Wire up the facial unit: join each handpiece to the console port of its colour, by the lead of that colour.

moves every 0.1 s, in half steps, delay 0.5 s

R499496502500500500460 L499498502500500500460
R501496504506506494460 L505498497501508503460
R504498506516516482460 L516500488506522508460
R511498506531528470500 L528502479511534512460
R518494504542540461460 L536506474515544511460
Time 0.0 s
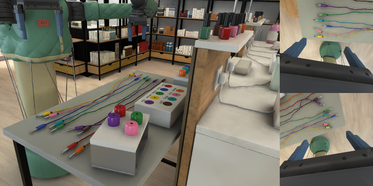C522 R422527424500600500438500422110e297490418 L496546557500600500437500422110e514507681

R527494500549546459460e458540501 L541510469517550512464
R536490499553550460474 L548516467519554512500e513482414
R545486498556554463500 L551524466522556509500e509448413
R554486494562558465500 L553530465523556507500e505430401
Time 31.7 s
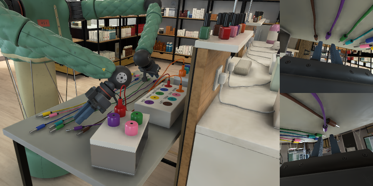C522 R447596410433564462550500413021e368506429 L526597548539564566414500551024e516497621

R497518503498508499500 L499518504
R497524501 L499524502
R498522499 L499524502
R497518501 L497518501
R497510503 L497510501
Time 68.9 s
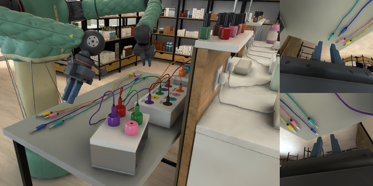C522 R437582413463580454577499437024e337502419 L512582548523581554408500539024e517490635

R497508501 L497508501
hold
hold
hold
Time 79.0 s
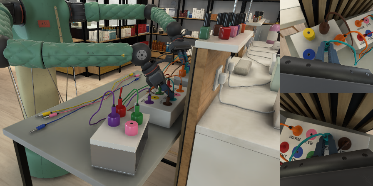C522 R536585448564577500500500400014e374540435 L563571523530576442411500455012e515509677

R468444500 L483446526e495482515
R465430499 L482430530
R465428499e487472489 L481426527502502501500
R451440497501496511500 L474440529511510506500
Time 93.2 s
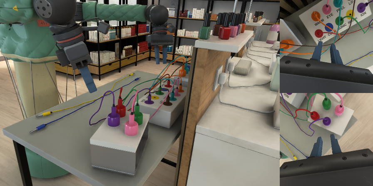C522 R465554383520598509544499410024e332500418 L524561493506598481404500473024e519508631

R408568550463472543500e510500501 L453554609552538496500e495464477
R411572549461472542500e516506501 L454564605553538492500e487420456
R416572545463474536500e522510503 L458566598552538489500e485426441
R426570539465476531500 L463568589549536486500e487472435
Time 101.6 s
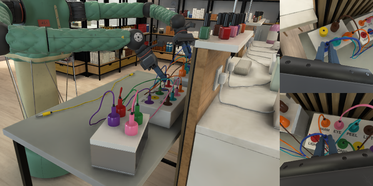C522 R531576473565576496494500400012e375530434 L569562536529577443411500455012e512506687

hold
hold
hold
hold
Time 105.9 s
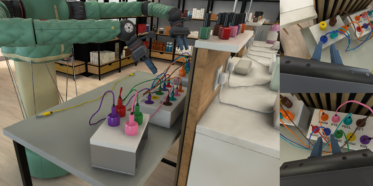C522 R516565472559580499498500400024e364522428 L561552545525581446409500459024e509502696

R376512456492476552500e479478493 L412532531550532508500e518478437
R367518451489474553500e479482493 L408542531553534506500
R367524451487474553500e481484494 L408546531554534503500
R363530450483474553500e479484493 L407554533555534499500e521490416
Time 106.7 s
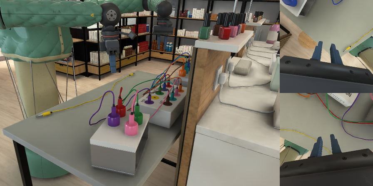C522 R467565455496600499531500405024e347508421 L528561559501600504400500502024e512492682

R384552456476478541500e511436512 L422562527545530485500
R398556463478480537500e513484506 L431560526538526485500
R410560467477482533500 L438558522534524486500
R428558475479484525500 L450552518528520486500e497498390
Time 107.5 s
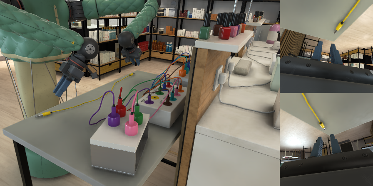C522 R416587436445572458561500421024e339492421 L493589572532572561412500547024e518494644

hold
L499498502
hold
hold
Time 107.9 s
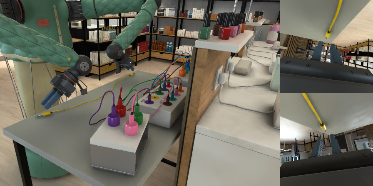C522 R409596433442564450565500424024e340494420 L488596573541564566415500553024e517492631

hold
L499498502
R501498503 L501498503
hold
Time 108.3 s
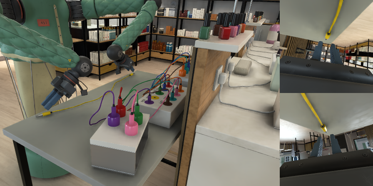C522 R409596434442564450565500424024e341495420 L488596574541564565415500553024e517492631

hold
hold
R499508504500498500500 L499510504500498500500
R498520506 L499522504
R498526506500498500500 L499528504499498502500
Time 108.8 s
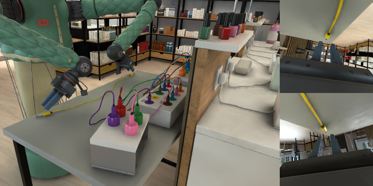C522 R410596434442564450565500424024e341495420 L489596574540564565415500553024e517492631

R499524502 L499526502
R497516501 L499518502
R497510501 L499510502
hold
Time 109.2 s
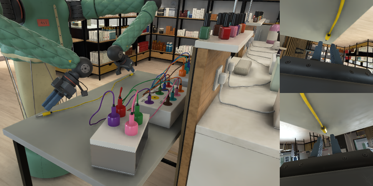C522 R410599434442564450566500425024e342496420 L489599574540564566414500552024e517494631

hold
hold
hold
R499498502500500500476 L497500501500500500476
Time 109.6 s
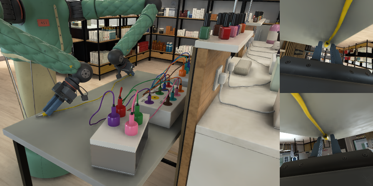C522 R409603434443564449566500425024e343499420 L489604574539564566414500551024e517497630

hold
L497498501
hold
hold
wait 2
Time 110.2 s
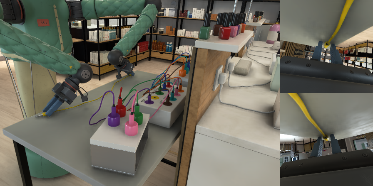C522 R410604434443564449566500425014e343499420 L489604574539564566414500551024e517497629

hold
R497490503 L499492502
R497480503 L499482504
R508464502499500489500 L507464498494500500500
R523450505498498472500 L525448487484502499500
R539436508495496456500 L543434476472500495500e497458554
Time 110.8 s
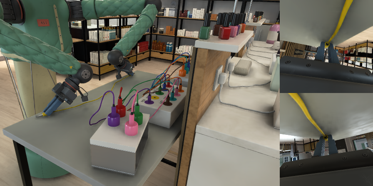C522 R410604434443564449566500425012e343499420 L489604574539564566414500551012e517497630

R556428508492496445500 L556426470462500494500e494458570
R574424511492498441500 L569420461454498494500e494464591
R588422514490498438500e487480502 L581416457448496492500e491474594
R603422514489500438500e503484503 L591414452442494492500e488488595
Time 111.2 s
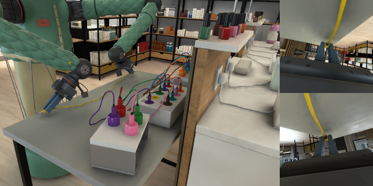C522 R412597435450569449567494426012e338496420 L491597573540568562414503552012e517493635

R613428515490502440500e522494505 L592418448440490491500e491500587
R623432516492502439500e534502507 L597420445439488495500e490510577
R629434516497504436500e540508506 L601422442439486499500e492518565
R632440519506508437500e546520506 L603426441438482503500e494524551
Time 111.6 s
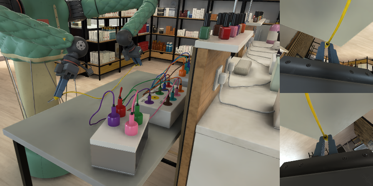C522 R428581437484581443558461428012e330489419 L506580564542583537414524545012e516484655

R632448519515510440500e553530506 L601432440440482510500e497528535
R631456517524510445500e553536506 L602438438445484516500e501530515
R631464519534508452500e554542507 L602444438449484521500e505526497
R627472518544508460500e556546509 L601450440452488525500e510528482
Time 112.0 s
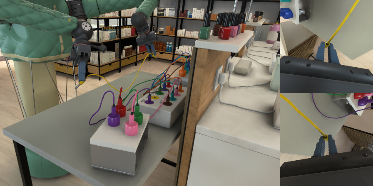C522 R454566440519577439531436430012e334488420 L528563552543590502412542522012e513484674

R620480518553504467500 L601458442455492528500e514534471
R608490518554498475500 L592470448460496527500e517540461
R598500515552496481500 L582484453464500526500e520548450
R582514514545494485500 L569502461472502522500e518550449
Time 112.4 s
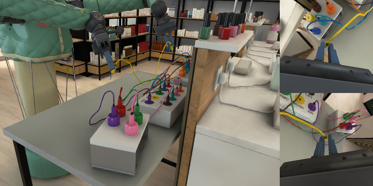C522 R484556444545574449500443418012e344494422 L551549539534589470406534494012e512489681

R561528511536492486500 L555518467478502516500e516548449
R538544506524494491500 L534536479486502510500e514546456
R514560502512498495500 L509554490e510542468
R499564502 L497562497498500499500e508536475
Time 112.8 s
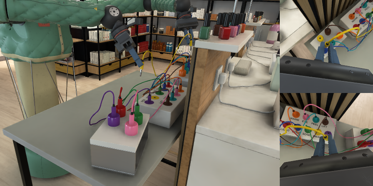C522 R509554448559578479491481402012e354503424 L572542528518582445402510484012e514496676

R494560500 L494560500e504530480
R496544501 L496542501
R496530499 L496526499
R498510499 L496510499
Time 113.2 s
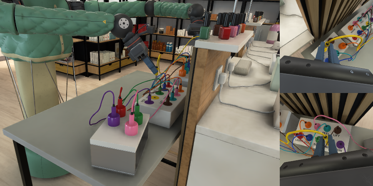C522 R519563450565576496494500400012e358513425 L581550523510576436401499485012e516504672

L496504501
hold
hold
hold
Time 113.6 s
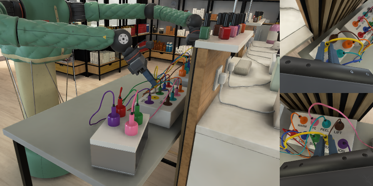C522 R519574450565576496494500400012e359519425 L581561523510576436401500484012e517508672

hold
R496498499 L494494498
L494494498
R494496498
hold
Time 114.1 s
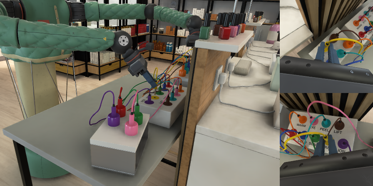C522 R518575450565576496494500400012e359519425 L581562523510576436401500484012e517508672

hold
R486502510
R479506520
R482506530
R494502538
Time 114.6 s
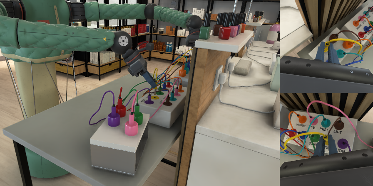C522 R518575449565576496494500400012e358519425 L580562523510576436401500484012e517508671

R507498538e533504515
R515496532e537502516 Le505508478
R511494506
R502498482
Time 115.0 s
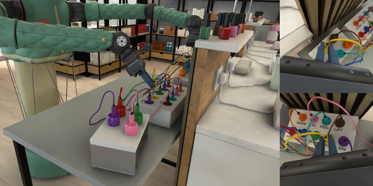C522 R516576452565576496494500400012e357520424 L580562523510576436401500484012e517508671

R500486466
R496490467
R498490468
R499490470
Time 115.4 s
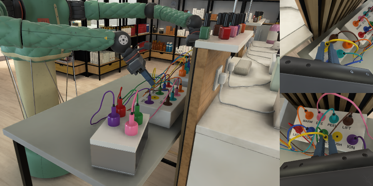C522 R518577459565576496494500400012e360520426 L580562523510576436401500484012e517508671

R500494481
R498496493
hold
hold
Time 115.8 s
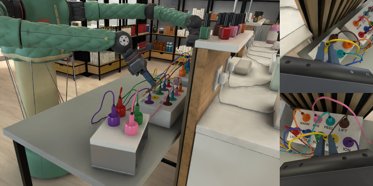C522 R518575453565576496494500400012e359520425 L580562523510576436401500484012e517508671

hold
R496502501 L496500499
R496510501 L496506499
R496518499 L496514499
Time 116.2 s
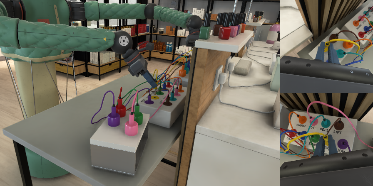C522 R519574449565576496494500400012e359520425 L580562523510576436401500484012e517508671

R496520499e517514507 L496518499
R497512501 L496510499
L497500501
hold
hold
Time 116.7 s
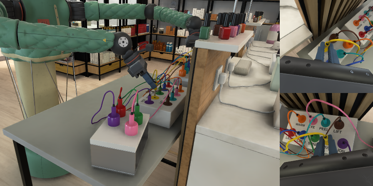C522 R518577449565576496494500400012e358521425 L580564523510576436401500484012e517509671

L496496499
R496498499 L496498499
R496508499 L496508499
R496520501 L497518501
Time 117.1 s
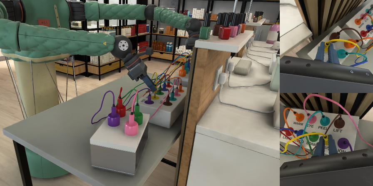C522 R518579449565576496494500400012e359521425 L580566523510576436401500484012e517509671

R496526501 L497524501
R497528501 L498526499
R498528499 L498526499
R496528499 L498524499e505514477
R496522499 L498518499
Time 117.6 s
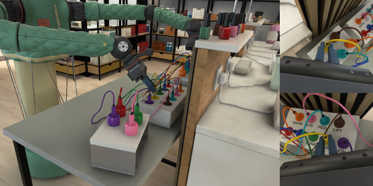C522 R518581449565576496494500400012e359522425 L580568523510576436401500484012e517511671

hold
hold
R497510501 L498510499
R498504499 L498502499
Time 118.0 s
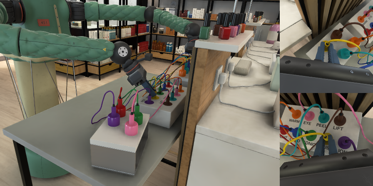C522 R518585449566575496494500400012e359525425 L580571523510575435401500484012e517512671

R496498501e515494505 L498498499
R496494501e515492505 L496494499
Re511504506 L496494501500500500500
hold
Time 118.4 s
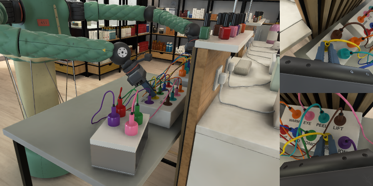C522 R518585449566575496494500400012e359526426 L580571523510575435401500484012e517512670

hold
hold
hold
hold
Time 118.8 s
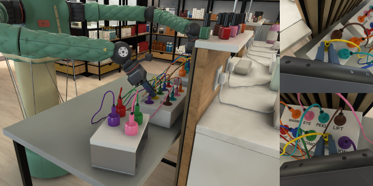C522 R518585449565576496494500400012e359524425 L580571522510576436401499485012e517512670

L496492501
hold
hold
hold
R496496501500500500518 L496498501500500500518
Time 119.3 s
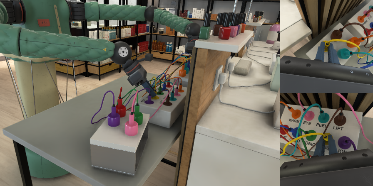C522 R518585449565576496494500400012e359524425 L580571523510576436401499485012e517512671

R496498501 L496500501
hold
hold
R494494500 L497494503
R487484500 L497484510
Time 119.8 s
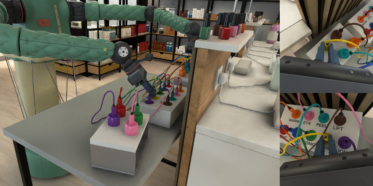C522 R518585449565576496494500400012e359524425 L580571523510576436401500484012e517511671

R477464501 L493464521
R468446502 L491444529
R465430504e485472493 L492428533e496480513
R466422502e485466493 L492420531e497476510
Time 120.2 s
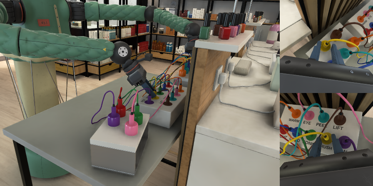C522 R518584449565576496494500400030e358524425 L580571523510576436401500484030e517512671

R464408501e482462492 L492408533e497478510
R460404502e479464493 L492402537e496478511
R456406501e475466492 L491404541e492474518
R453416502e473468493 L492416546
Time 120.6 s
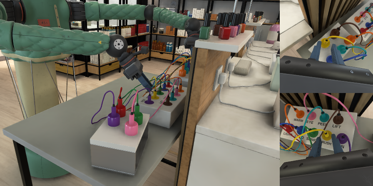C522 R511572450565576496494500400030e353519423 L579559530510576436401500484030e515508677

R451430503 L490430545
R455440502 L491442541
R462458500 L493454536
R470470501 L493468527
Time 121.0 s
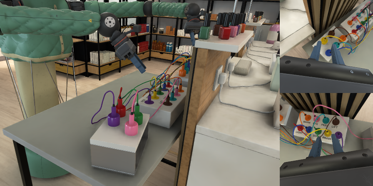C522 R504554450565576496494500400030e345509420 L578541537510576436401500484030e513501685

R481484500 L495482515
hold
hold
hold
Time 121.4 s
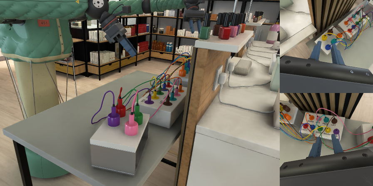C522 R495542451565576496494500400030e337504418 L577529546510576436401500484030e510499693

L496496501
hold
R496496501
R496496501
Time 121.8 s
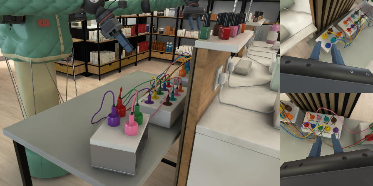C522 R493540451565576496494500400030e335503418 L577527548510576436401499484030e509499694

hold
hold
hold
hold
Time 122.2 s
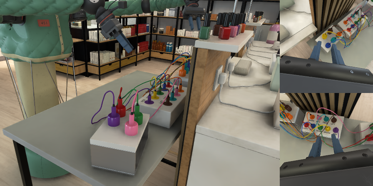C522 R493540451565576496494500400030e335503418 L576527548510576436401500484030e509499694

hold
hold
hold
hold
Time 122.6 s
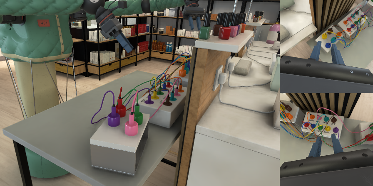C522 R493540451565576496494500400030e335503418 L576527548510576436401500484030e509499694

hold
hold
hold
hold
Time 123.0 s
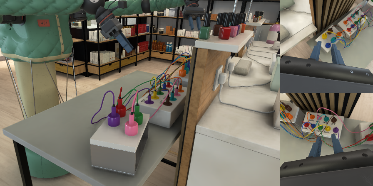C522 R493540451565576496494500400030e335503418 L576527548510576436401500484030e509499694

done
